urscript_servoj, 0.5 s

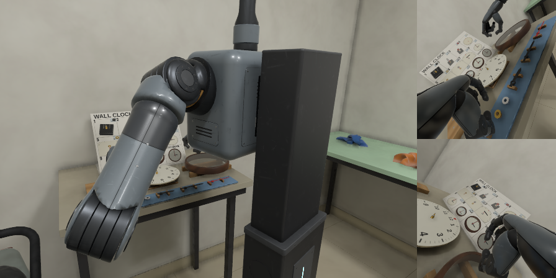R joints 24 82 -71 126 -34 -38 108, 489 -178 108, 41 12 -91, 87 26 42, 8, tips 17 29 108, 25 63 108, 6 44 75, -13 40 66. L joints -23 45 -28 136 19 -44 0, 394 155 49, 20 -4 -98, -73 66 -18, 11, tips 17 -27 107, 26 -65 109, 6 -44 75, -13 -40 67. Torso joints 747. Base. Camera -386 535 483, 70 -66 -27, -68 -73 1
servoj([0.4164, 1.4254, -1.2479, 2.1983, -0.5884, -0.6690, 1.8838]) # right
rq_move(234) # right
set_thumb([0.017, 0.029, 0.108]) # right
set_index([0.025, 0.063, 0.108]) # right
set_middle([0.006, 0.044, 0.075]) # right
set_ring([-0.013, 0.040, 0.066]) # right
servoj([-0.3975, 0.7825, -0.4877, 2.3753, 0.3305, -0.7659, 0.0065]) # left
rq_move(227) # left
set_thumb([0.017, -0.027, 0.107]) # left
set_index([0.026, -0.065, 0.109]) # left
set_middle([0.006, -0.044, 0.075]) # left
set_ring([-0.013, -0.040, 0.067]) # left
set_torso([0.747])
set_base([0.000, 0.000, 0.0000])

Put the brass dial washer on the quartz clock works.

servoj([0.4164, 1.4233, -1.2470, 2.1953, -0.5864, -0.6680, 1.8856]) # right
set_thumb([0.017, 0.029, 0.107]) # right
set_index([0.026, 0.063, 0.109]) # right
set_ring([-0.013, 0.040, 0.067]) # right
servoj([-0.3455, 0.7964, -0.4997, 2.3565, 0.3850, -0.8410, 0.0261]) # left
rq_move(226) # left
set_thumb([0.017, -0.027, 0.108]) # left
set_base([0.000, 0.000, 0.0003])
